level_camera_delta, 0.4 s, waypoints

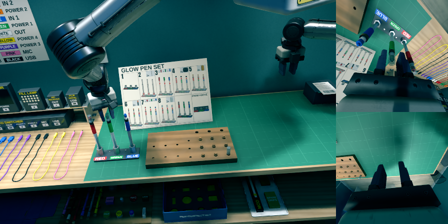R 448 521 1004, 0 100 0, 100 0 9, 32. L -292 564 842, 0 100 0, -91 0 -41, 26. Base. Camera 770, -5 56 83, 100 9 0

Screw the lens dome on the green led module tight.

R500500500 L500500500500414500500 B500500500
